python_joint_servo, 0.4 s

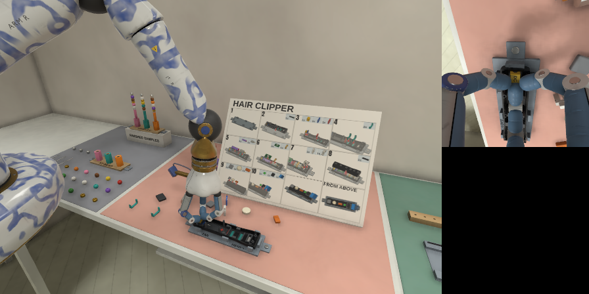R joints 36 54 -15 101 17 32 -31, 344 -336 25, -11 3 -99, 86 -50 -11, 4, tips 0 -15 133, 12 8 133, -1 1 130. Torso joints 578. Base. Camera -67 -596 467, 81 40 -44, 43 -90 -2
arm.servo_j([0.626, 0.946, -0.269, 1.770, 0.302, 0.562, -0.537])
arm.gripper.move(0.004)
arm.move_thumb(0.000, -0.015, 0.133)
arm.move_index(0.012, 0.008, 0.133)
arm.move_middle(-0.001, 0.001, 0.130)
torso.move(0.578)
base.move(0.000, 0.000, 0.000)

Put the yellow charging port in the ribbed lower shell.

arm.servo_j([0.771, 0.932, -0.162, 1.791, 0.348, 0.522, -0.665])
arm.gripper.move(0.000)
arm.move_thumb(0.000, -0.012, 0.131)
arm.move_index(0.009, 0.003, 0.130)
arm.move_middle(0.000, 0.001, 0.130)
